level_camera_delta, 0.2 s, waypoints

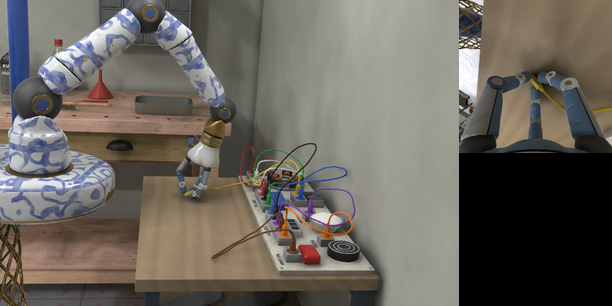R -78 544 1507, -32 95 -1, 95 32 1, 16, tips 0 -17 146, 11 7 147, -16 9 146. Base. Camera 562, 2 27 96, 100 -6 0

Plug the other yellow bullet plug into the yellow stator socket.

R500482500500500500484t500506498i493496495m509495496 B500500500
